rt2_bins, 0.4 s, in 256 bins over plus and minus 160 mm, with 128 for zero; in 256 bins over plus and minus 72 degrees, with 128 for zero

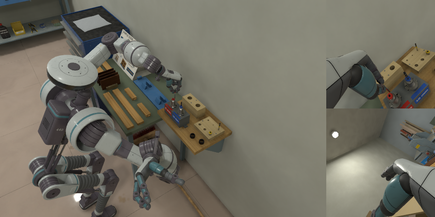R 109 -774 451, 2 -99 16, -97 2 23, 119, tips 21 -14 152, 30 130 154, 6 130 154. L 673 -187 206, 8 -4 -100, -92 37 -9, 0, tips 22 -47 153, 25 -69 155, 8 -55 79. Camera -142 -1095 1217, 45 57 -69, 78 -63 -1

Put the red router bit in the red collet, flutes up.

0 128 128 128 128 128 128 0 128 128 128 128 128 128 128 128 128 125 133 128 127 128 128 255 128 128 128 128 128 128 128 128 128
